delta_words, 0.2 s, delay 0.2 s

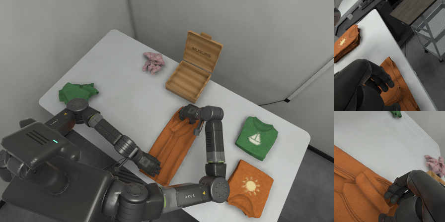R 94 1011 393, 0 100 0, -83 0 55, 28, tips 15 25 124, 21 68 125, 4 68 125, -13 69 121, -28 71 110. L -99 1021 142, 0 100 0, -84 0 54, 30, tips 15 -24 124, 21 -69 125, 4 -69 125, -12 -70 122, -28 -72 110. Base. Camera 1072, -1 91 41, 100 1 0

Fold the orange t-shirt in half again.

R right 16 up 24 near 12 cw 2 open 9t500495500i500504500m500505500r500504500l500505500 L right 6 up 24 away 1 ccw 1 open 8t500504500i500495500m500495500r500496500l500496500 B500500500
